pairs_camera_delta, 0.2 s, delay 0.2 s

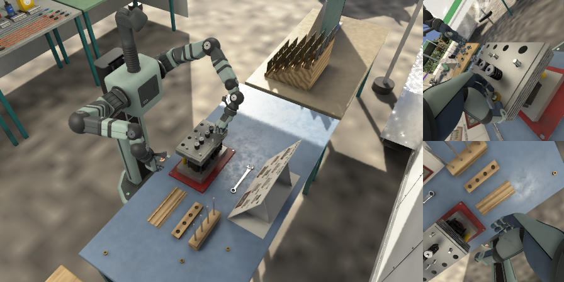R -215 85 1481, 45 -22 86, -27 89 37, 60, tips 12 3 105, 17 75 106, 3 76 105, -11 76 102. L 48 -45 1714, 2 68 74, 71 -53 47, 15, tips 14 -20 90, 14 -59 92, 5 -37 62, -8 -34 55. Base. Camera 1428, -1 -68 -74

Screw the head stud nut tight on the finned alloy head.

R: position x=-20 y=+26 z=-7 rotation rx=-4.4 ry=-4.3 rz=-3.1 grip=+1 thumb thumb_x=+0 thumb_y=-1 thumb_z=+0 index index_x=+0 index_y=+0 index_z=+0 middle middle_x=+0 middle_y=+0 middle_z=+0 ring ring_x=+0 ring_y=+0 ring_z=+0 | L: position x=+0 y=-16 z=-18 grip=-1 thumb thumb_x=+0 thumb_y=+0 thumb_z=+0 index index_x=+0 index_y=+0 index_z=+1 middle middle_x=+0 middle_y=+0 middle_z=+0 ring ring_x=+0 ring_y=+0 ring_z=+0 | base forward=+0 left=+0 turn_left=+0.0
